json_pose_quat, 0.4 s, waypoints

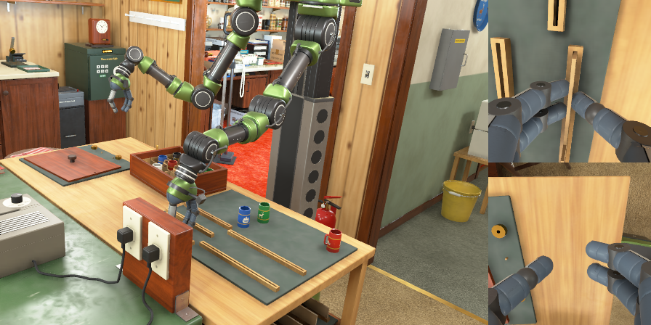R 555 -433 168, 0 0 -100, -96 -27 0, 30, tips 0 -24 146, 12 23 147, -12 23 147. L 717 448 48, -8 -2 -100, 98 18 -9, 0, tips 0 9 146, 12 -8 148, -12 -9 147. Base. Camera 1301 1477 675, -57 -75 -34, -81 58 9
{"right": {"position": [0.555, -0.433, 0.168], "rotation": [0.000, 0.797, -0.604, 0.001], "gripper": 0.030, "thumb": [0.000, -0.024, 0.146], "index": [0.012, 0.023, 0.147], "middle": [-0.012, 0.023, 0.147]}, "left": {"position": [0.717, 0.448, 0.048], "rotation": [0.027, -0.638, -0.769, 0.034], "gripper": 0.000, "thumb": [0.000, 0.009, 0.146], "index": [0.012, -0.008, 0.148], "middle": [-0.012, -0.009, 0.147]}, "base": [0.000, 0.000, 0.000]}

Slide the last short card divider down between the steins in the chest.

{"left": {"position": [0.717, 0.448, 0.056], "thumb": [0.000, -0.015, 0.132], "index": [0.012, 0.014, 0.137], "middle": [-0.012, 0.008, 0.138]}}
